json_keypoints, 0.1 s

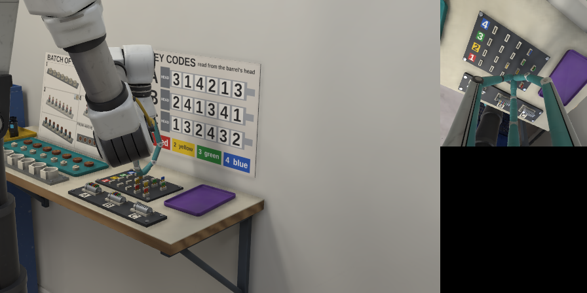R 477 44 59, 1 0 -100, -7 -100 0, 0, tips 0 -7 199, 4 3 199, -6 3 199. Camera -488 -880 524, 79 55 -28, 58 -82 3
{"arm": {"points": [475.8, 43.8, 178.8, 477.9, 54.1, 58.9, 476.5, 34.1, 58.8], "thumb": [0.0, -7.2, 199.0], "index": [4.1, 3.2, 198.8], "middle": [-5.7, 3.5, 198.8]}}

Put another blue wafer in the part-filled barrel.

{"arm": {"points": [418.9, 29.5, 178.0, 419.9, 39.2, 58.0, 418.5, 19.3, 58.0], "thumb": [0.0, -0.4, 196.8], "index": [-2.7, -2.2, 195.7], "middle": [-0.6, -1.3, 196.6]}}
